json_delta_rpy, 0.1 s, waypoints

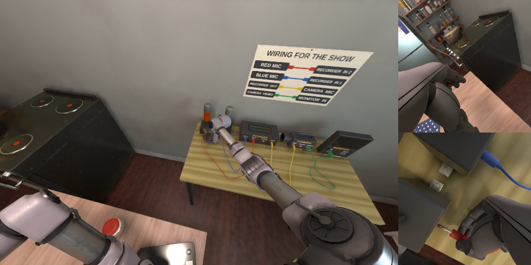R 608 -515 45, 75 39 -53, -47 -24 -85, 9, tips 14 34 124, 21 58 125, 5 58 125, -12 43 55, -28 40 51. L 586 204 310, 9 -4 -100, -93 -36 -7, 96, tips 15 12 123, 26 -105 124, 5 -106 125, -16 -106 122, -40 -102 103. Base. Head -46 49. Camera 215 -56 780, 46 -47 -75, -72 -70 0

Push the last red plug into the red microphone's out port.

{"right": {"position": {"x": 3.5, "y": -6.5, "z": 0.0}, "rotation": {"roll": -0.2, "pitch": 0.1, "yaw": -0.2}, "grip": 0.00, "thumb": {"thumb_x": 3.2, "thumb_y": 19.2, "thumb_z": -7.1}, "index": {"index_x": -1.0, "index_y": -10.7, "index_z": -4.1}, "middle": {"middle_x": 0.0, "middle_y": -9.0, "middle_z": -4.3}, "ring": {"ring_x": 0.1, "ring_y": 0.0, "ring_z": -0.1}, "little": {"little_x": 0.3, "little_y": -0.5, "little_z": 0.2}}, "left": {"thumb": {"thumb_x": -0.1, "thumb_y": 0.0, "thumb_z": 0.0}}, "base": {"forward": -0.4, "left": -0.2, "turn_left": 0.0}, "head": {"pan": 0.3, "tilt": 0.0}}
